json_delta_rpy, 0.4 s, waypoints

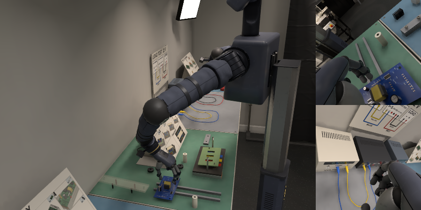R 410 -359 313, 1 0 -100, 88 -47 1, 24, tips 16 20 106, 16 74 107, 6 43 74, -10 40 66, -21 39 59. L 286 338 62, 0 -1 -100, 97 25 0, 46, tips 15 -16 124, 23 -76 125, 6 -78 125, -10 -40 66, -21 -39 60. Base. Camera -251 1221 822, 50 -78 -36, -85 -53 -5

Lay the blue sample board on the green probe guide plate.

{"right": {"position": {"x": -0.1, "y": 0.2, "z": -0.2}, "thumb": {"thumb_x": -0.2, "thumb_y": -0.2, "thumb_z": 0.9}, "index": {"index_x": -0.2, "index_y": -0.1, "index_z": 0.0}, "middle": {"middle_x": 0.0, "middle_y": 0.0, "middle_z": -0.6}, "ring": {"ring_x": -0.1, "ring_y": -0.1, "ring_z": -0.3}, "little": {"little_x": -0.1, "little_y": 0.1, "little_z": -0.4}}, "left": {"position": {"x": 0.5, "y": 0.3, "z": -26.7}, "grip": 0.48, "thumb": {"thumb_x": 0.1, "thumb_y": 0.1, "thumb_z": 0.0}, "middle": {"middle_x": 0.0, "middle_y": 0.4, "middle_z": 0.0}, "ring": {"ring_x": -0.1, "ring_y": 0.4, "ring_z": -0.1}, "little": {"little_x": 0.2, "little_y": -0.2, "little_z": -0.9}}, "base": {"forward": -0.1, "left": 0.0, "turn_left": 0.0}}
